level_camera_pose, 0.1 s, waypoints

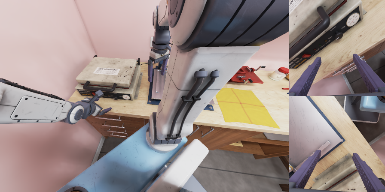R 65 328 406, 0 100 0, -79 0 -61, 80. L -235 457 314, 3 76 65, 79 38 -48, 80. Camera 1463, 0 77 64, 100 0 0
R516582352500600500421500439080 L441614329503576565579538452080

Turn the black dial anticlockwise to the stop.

done
